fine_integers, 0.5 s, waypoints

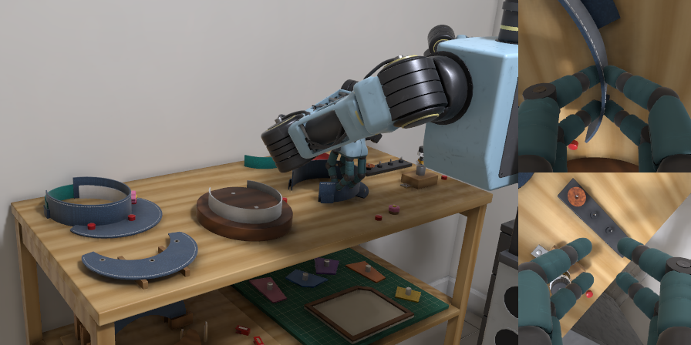R 492 -270 976, 38 -3 -93, 67 -69 29, 21, tips 19 -19 131, 19 19 131, -19 19 131, -19 -19 131. L 430 -1 847, 7 0 -100, -99 9 -7, 0, tips 19 4 130, 19 -8 131, -19 -8 130, -19 4 130. Base. Camera -548 987 1365, 75 -56 -34, -58 -81 5
49183,-26957,97572,26862,11515,5083,2123,1858,-1856,13125,1857,1887,13109,-1857,1887,13109,-1857,-1880,13108,43029,-125,84669,-20914,22801,-742,0,1879,448,13003,1857,-813,13066,-1857,-843,13003,-1857,441,12987,0,0,0

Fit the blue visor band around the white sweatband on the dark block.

49171,-26946,97586,26856,11515,5094,2100,1858,-1878,13131,1857,1868,13145,-1857,1868,13145,-1857,-1863,13144,42929,-84,87896,-20914,22800,-750,0,1866,-2273,11063,1857,3147,9791,-1857,2996,9846,-1857,-3192,9833,-9,-14,2
